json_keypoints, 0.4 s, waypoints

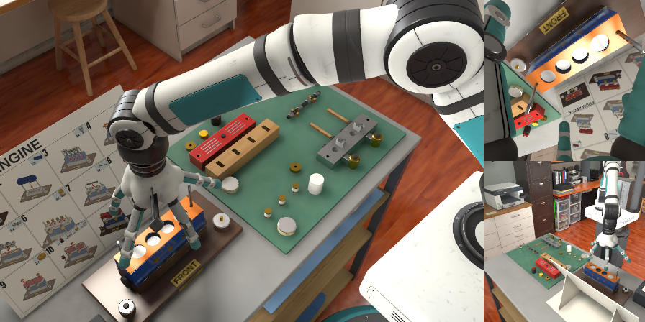R 499 386 196, -2 -1 -100, 99 12 -2, 158, tips 0 -90 147, 113 -36 129, 53 73 147, -53 73 146, -113 -37 129. Base. Camera 43 588 951, 47 -41 -78, -65 -76 1
{"arm": {"points": [500.8, 386.7, 316.2, 410.5, 374.8, 197.6, 587.3, 396.6, 194.7], "thumb": [0.0, -90.4, 146.7], "index": [112.5, -36.4, 129.2], "middle": [53.1, 73.1, 147.0], "ring": [-53.0, 72.8, 146.4], "little": [-112.6, -36.6, 129.4]}, "base": [0.0, 0.0, 0.000]}

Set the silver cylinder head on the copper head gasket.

{"arm": {"points": [499.8, 342.4, 330.0, 418.9, 331.7, 211.3, 576.9, 351.1, 208.7], "thumb": [0.0, -74.9, 147.1], "index": [113.2, -36.3, 129.4], "middle": [45.4, 63.3, 146.4], "ring": [-45.5, 62.8, 146.7], "little": [-111.8, -36.2, 129.7]}}
